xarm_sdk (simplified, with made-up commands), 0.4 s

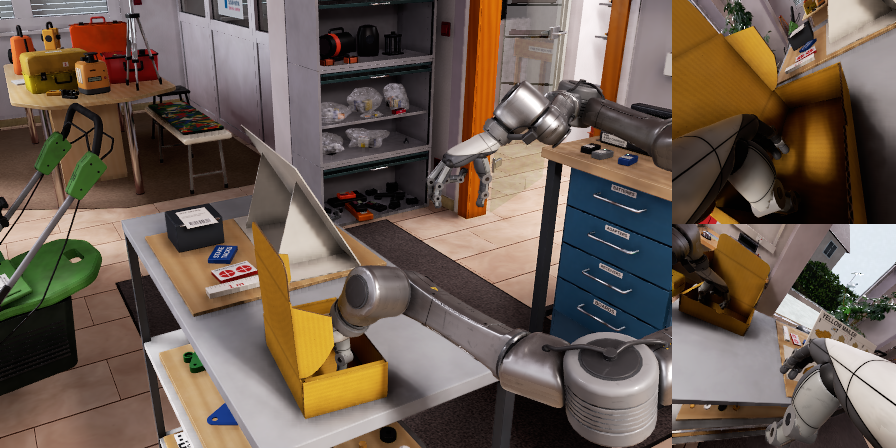R 580 -235 203, 6 1 -100, 99 14 6, 74, tips 11 6 134, 26 97 136, 7 96 135, -11 43 71. L 821 149 23, 2 0 -100, -91 41 -2, 55, tips 13 -16 134, 25 -88 135, 7 -87 135, -11 -43 69. Base. Camera 664 1046 692, 13 -91 -39, -99 -13 -2
right.set_servo_cartesian([579.5, -234.7, 203.2, 176.4, -0.2, 98.2])
right.set_gripper_position(609)
right.move_thumb(11.3, 5.9, 134.0)
right.move_index(25.6, 96.5, 135.7)
right.move_middle(6.8, 96.3, 135.2)
right.move_ring(-10.8, 43.1, 70.9)
left.set_servo_cartesian([820.8, 149.3, 23.3, -178.7, 0.3, -114.1])
left.set_gripper_position(454)
left.move_thumb(12.9, -15.7, 133.9)
left.move_index(25.2, -87.6, 135.4)
left.move_middle(7.2, -87.2, 135.2)
left.move_ring(-10.9, -43.5, 69.5)
base.move(0.0, 0.0, 0.0)

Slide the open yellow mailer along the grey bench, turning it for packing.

right.set_servo_cartesian([577.6, -236.2, 203.9, 176.3, -0.2, 98.2])
right.set_gripper_position(613)
right.move_thumb(11.7, 5.6, 134.0)
right.move_index(25.6, 96.7, 135.6)
right.move_middle(6.7, 96.2, 135.2)
right.move_ring(-10.8, 43.6, 70.6)
left.set_servo_cartesian([803.9, 116.5, 58.6, -178.4, 0.0, -97.1])
left.set_gripper_position(383)
left.move_thumb(13.0, -17.7, 134.3)
left.move_index(25.2, -85.5, 135.4)
left.move_middle(6.8, -84.7, 135.2)
left.move_ring(-10.9, -43.3, 71.8)
base.move(-0.1, -0.1, 0.0)
